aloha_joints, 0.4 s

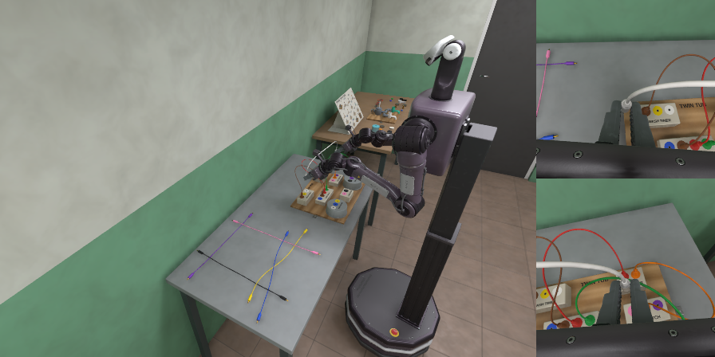R joints -1 31 -30 118 9 -63 35, 527 -160 251, 73 1 -68, 0 -100 -1, 11. L joints -12 -7 -12 118 26 -57 -23, 526 168 251, 73 0 -68, -1 -100 -1, 11. Torso joints 910. Base. Camera -135 1258 1095, 54 -63 -56, -78 -63 -4
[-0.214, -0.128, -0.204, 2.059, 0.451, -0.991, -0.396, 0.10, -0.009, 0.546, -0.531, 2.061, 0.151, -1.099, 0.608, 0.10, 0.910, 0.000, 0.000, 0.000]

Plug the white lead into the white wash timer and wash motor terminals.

[-0.047, -0.042, -0.200, 1.991, 0.632, -1.205, -0.425, 0.05, 0.203, 0.481, -0.787, 1.961, 0.318, -1.196, 0.574, 0.05, 0.910, 0.000, 0.000, 0.000]
